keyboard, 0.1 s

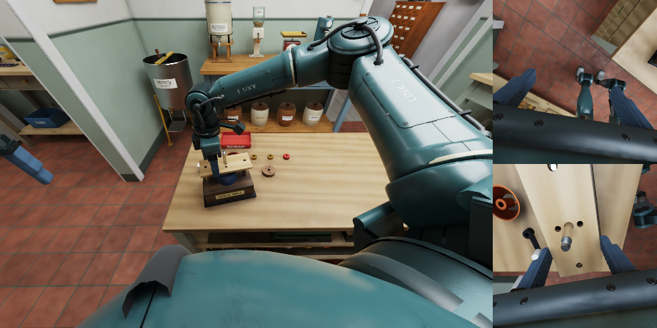R -101 373 365, 0 100 0, 24 0 -97, 71. L -421 228 167, 0 100 0, 92 0 39, 110. Base. Head -23 46. Camera 527, 0 72 70, 100 0 0

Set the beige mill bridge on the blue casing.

R> f6 x11
